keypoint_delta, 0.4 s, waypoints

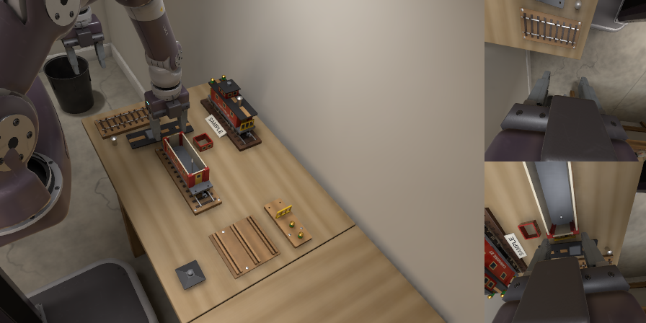R -122 671 688, 0 100 0, -84 0 -54, 61. L -347 591 829, 0 100 -1, -84 0 -54, 57. Base. Camera 1563, 7 75 66, 100 -10 0

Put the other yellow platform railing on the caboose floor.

R530460480480500521520500479 L501500498499500502498499503 B500500500
